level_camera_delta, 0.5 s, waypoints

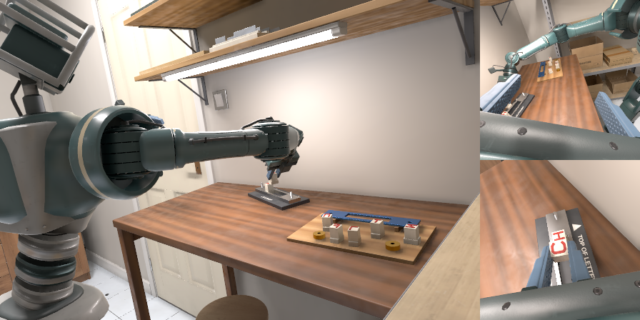R 80 274 1200, -29 69 66, 92 1 39, 23. L -323 54 1158, 72 20 -67, -67 43 -60, 110. Base. Camera 1266, -2 17 99, 99 15 0

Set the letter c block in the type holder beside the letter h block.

R497524508500496499492 L500500500
